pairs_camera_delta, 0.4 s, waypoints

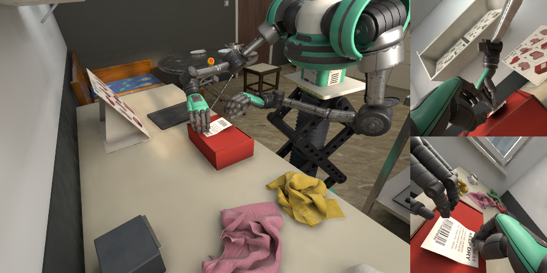R 1 -28 804, 13 93 34, 25 30 -92, 0, tips 15 48 121, 23 51 126, 5 48 123, -12 51 122, -27 53 109. L 96 -90 825, -72 70 -5, 56 61 55, 23, tips 14 -28 124, 21 -66 125, 4 -66 125, -12 -67 122, -27 -69 110. Base. Camera 1298, -8 -84 -54

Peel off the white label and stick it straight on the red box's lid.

R: position x=-1 y=+10 z=+9 rotation rx=+1.0 ry=+0.1 rz=+0.0 thumb thumb_x=+4 thumb_y=+23 thumb_z=-13 index index_x=-3 index_y=-18 index_z=-9 middle middle_x=+0 middle_y=-6 middle_z=-3 little little_x=+0 little_y=+0 little_z=+0 | L: position x=+39 y=+11 z=-48 rotation rx=+0.6 ry=+0.4 rz=-0.7 grip=+7 thumb thumb_x=+0 thumb_y=+4 thumb_z=+0 index index_x=+0 index_y=-4 index_z=+0 middle middle_x=+0 middle_y=-3 middle_z=+0 ring ring_x=+0 ring_y=-3 ring_z=+0 little little_x=+0 little_y=-4 little_z=+0 | base forward=+0 left=+0 turn_left=+0.0
